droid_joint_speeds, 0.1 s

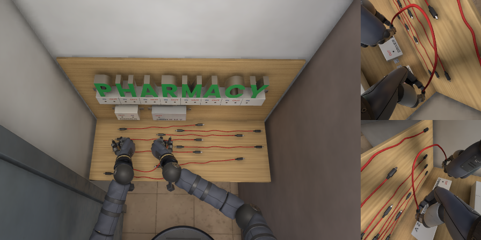R joints 34 2 -64 82 -8 -59 -26, 573 81 107, 72 -36 -59, 27 93 -24, 1, tips 13 34 125, 16 56 126, 6 45 63, -10 43 56, -22 42 51. L joints 4 17 -14 106 -11 -59 -52, 557 298 115, 47 73 -49, -68 66 32, 0, tips 8 -34 124, 17 -54 126, 6 -45 63, -10 -43 56, -22 -42 51. Torso joints 852. Base. Camera 190 21 1287, 39 1 -92, 2 -100 0

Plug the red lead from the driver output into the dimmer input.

[0.11, 0.05, -0.04, -0.03, 0.27, 0.24, -0.23, 1.00, 0.000, 0.000, 0.000, 0.000, 0.000, 0.000, 0.000, 0.000, 0.000, 0.000, 0.000, 0.000, 0.000, 0.000, 0.000, 0.12, 0.16, -0.07, -0.05, 0.31, 0.00, -0.24, 1.00, 0.000, 0.000, 0.000, 0.000, 0.000, 0.000, 0.000, 0.000, 0.000, 0.000, 0.000, 0.000, 0.000, 0.000, 0.000, 0.000, 0.000, 0.000, 0.00]
